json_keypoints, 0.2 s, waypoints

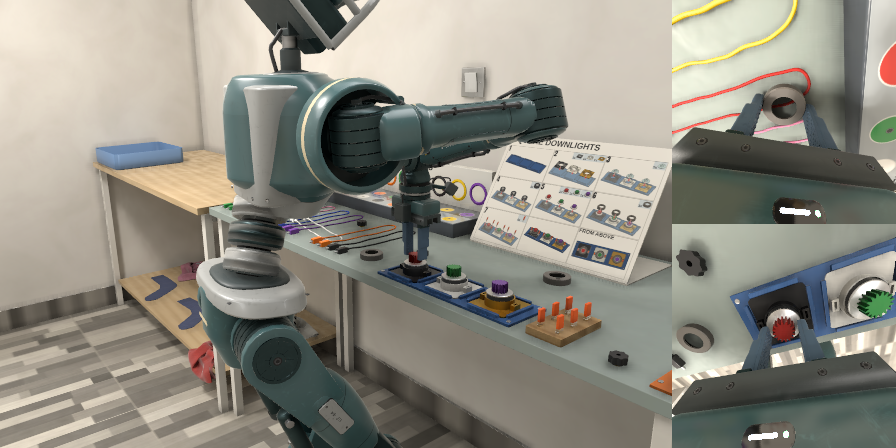R 296 -10 57, 1 0 -100, 11 -99 0, 37. L 362 707 20, -2 0 -100, 94 -33 -2, 55. Base. Camera -372 -1037 456, 41 87 -26, 90 -43 -3
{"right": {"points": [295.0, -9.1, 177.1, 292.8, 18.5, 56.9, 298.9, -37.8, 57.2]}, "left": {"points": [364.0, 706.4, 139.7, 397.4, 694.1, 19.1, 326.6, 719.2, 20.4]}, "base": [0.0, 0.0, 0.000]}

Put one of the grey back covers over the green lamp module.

{"right": {"points": [301.6, -13.8, 199.1, 297.7, 29.8, 78.9, 307.2, -58.3, 79.3]}, "left": {"points": [364.2, 703.3, 158.8, 395.0, 691.9, 38.2, 329.7, 715.0, 39.3]}, "base": [-0.1, 0.1, 0.000]}
